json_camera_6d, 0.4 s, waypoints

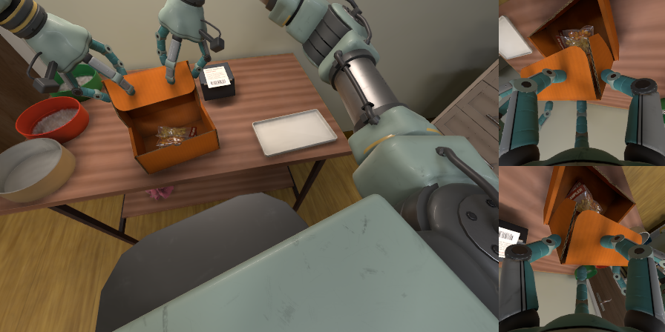R -176 -234 480, -41 55 73, -83 11 -55, 66, tips 0 -43 147, 35 20 147, -35 20 147. L -295 -183 448, 30 27 92, -81 58 9, 56, tips 0 41 147, 32 -16 145, -27 -16 145. Base. Camera 486, 0 -55 -83
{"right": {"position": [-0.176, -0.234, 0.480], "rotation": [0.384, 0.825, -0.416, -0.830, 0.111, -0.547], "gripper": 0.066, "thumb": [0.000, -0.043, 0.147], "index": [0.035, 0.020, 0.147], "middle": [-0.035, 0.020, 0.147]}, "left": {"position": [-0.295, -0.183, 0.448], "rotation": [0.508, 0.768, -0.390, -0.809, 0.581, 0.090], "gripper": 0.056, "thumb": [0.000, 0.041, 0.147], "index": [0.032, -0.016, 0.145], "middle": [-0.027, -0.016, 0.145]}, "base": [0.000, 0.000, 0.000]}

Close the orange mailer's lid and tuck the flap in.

{"right": {"position": [-0.178, -0.231, 0.480], "rotation": [0.385, 0.823, -0.417, -0.827, 0.108, -0.551], "gripper": 0.051, "thumb": [0.000, -0.036, 0.146], "index": [0.035, 0.020, 0.146], "middle": [-0.035, 0.020, 0.147]}, "left": {"position": [-0.293, -0.184, 0.449], "rotation": [0.510, 0.770, -0.384, -0.808, 0.582, 0.094], "gripper": 0.058, "thumb": [0.000, 0.038, 0.147], "index": [0.032, -0.019, 0.147], "middle": [-0.031, -0.018, 0.146]}, "base": [0.000, 0.000, 0.000]}
